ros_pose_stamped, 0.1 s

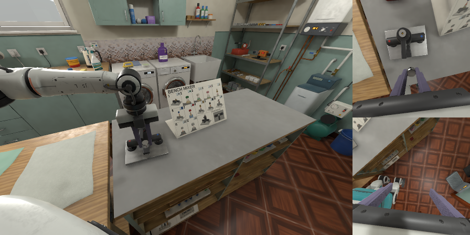R 290 -332 431, 0 0 -100, 0 -100 0, 128. L 398 274 171, 0 0 -100, 65 -76 1, 29. Base. Head 22 38. Camera 150 33 553, 73 30 -61, 38 -93 0
right_pose: {position: {x: 0.2900, y: -0.3322, z: 0.4309}, orientation: {x: -1.000, y: 0.001, z: 0.000, w: 0.000}}
right_gripper: {position: 0.1280}
left_pose: {position: {x: 0.3978, y: 0.2737, z: 0.1710}, orientation: {x: 0.939, y: 0.345, z: 0.002, w: 0.002}}
left_gripper: {position: 0.0289}
base: {forward: 0.0000, left: 0.0000, turn_left: 0.000}
head: {pan: 0.389, tilt: 0.662}

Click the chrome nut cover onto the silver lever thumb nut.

right_pose: {position: {x: 0.2901, y: -0.3321, z: 0.4308}, orientation: {x: -1.000, y: 0.001, z: 0.000, w: 0.000}}
left_pose: {position: {x: 0.4284, y: 0.3034, z: 0.1973}, orientation: {x: 0.938, y: 0.345, z: 0.001, w: 0.000}}
left_gripper: {position: 0.0205}
base: {forward: -0.0001, left: 0.0000, turn_left: 0.000}
head: {pan: 0.387, tilt: 0.662}
